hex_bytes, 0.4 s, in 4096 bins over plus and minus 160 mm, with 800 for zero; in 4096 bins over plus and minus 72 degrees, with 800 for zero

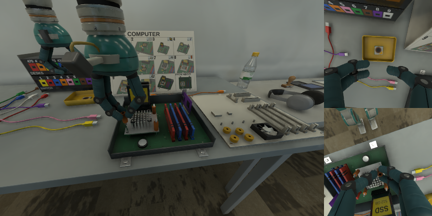R -86 142 203, 0 100 1, -99 0 12, 2, tips 0 -10 145, 12 9 146, -12 9 146. L -337 110 408, -3 100 9, 98 1 20, 33, tips 0 26 130, 12 -24 131, -12 -25 131. Base. Head -8 33. Camera 235, 0 54 84, 100 0 0

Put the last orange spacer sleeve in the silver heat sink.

802803831800800800FFF8008008008007FE803800800800800800800800800800BC6800800800800800800800800800800800800800800
